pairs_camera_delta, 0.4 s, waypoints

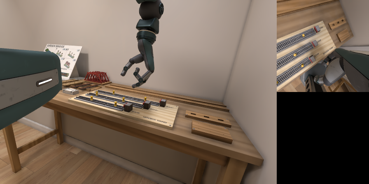R -31 -47 457, -73 67 15, 67 74 -1, 27, tips 15 18 125, 15 76 126, 6 44 74. Base. Camera 226, 8 -96 -27

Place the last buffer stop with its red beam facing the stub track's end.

position x=-10 y=-55 z=-39 rotation rx=-0.2 ry=-0.1 rz=+0.1 grip=+13 thumb thumb_x=+0 thumb_y=-9 thumb_z=+0 index index_x=+0 index_y=+9 index_z=+0 middle middle_x=+0 middle_y=+0 middle_z=+0 | base forward=+0 left=+0 turn_left=+0.0
